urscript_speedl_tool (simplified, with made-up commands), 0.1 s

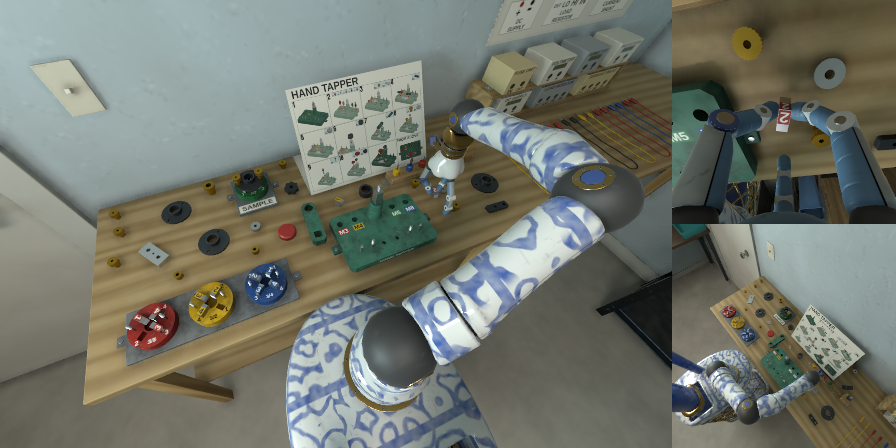R 294 632 562, 1 100 1, 96 0 -29, 51, tips 0 -13 146, 10 8 146, -64 37 147. Base. Head -22 55. Camera 675, 0 82 57, 100 0 0

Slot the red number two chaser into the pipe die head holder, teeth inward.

speedl(in_tool([-0.009, -0.006, -0.268, 0.00, 0.01, -0.05]), a=5)
rq_move(190)
set_thumb([0.000, 0.000, 0.000])
set_index([0.000, 0.000, 0.000])
set_middle([0.000, 0.000, 0.000])
set_base([0.000, 0.000, 0.00])
set_head([0.00, 0.00])
